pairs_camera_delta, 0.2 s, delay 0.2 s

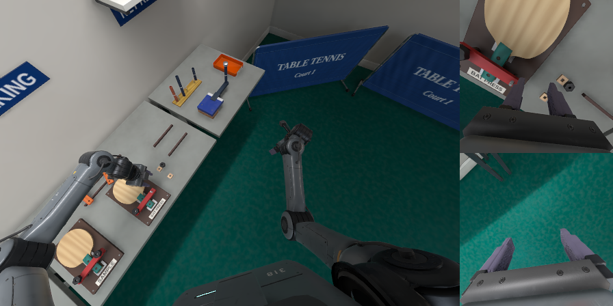R 269 -32 838, -13 23 97, 81 -53 23, 94. L -418 135 779, 0 37 93, 6 -93 36, 47. Base. Camera 864, 0 -36 -93

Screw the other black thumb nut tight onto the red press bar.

R: position x=+0 y=+0 z=+0 | L: position x=+13 y=-40 z=+26 rotation rx=+0.0 ry=-6.3 rz=-16.4 | base forward=+0 left=+0 turn_left=+0.0
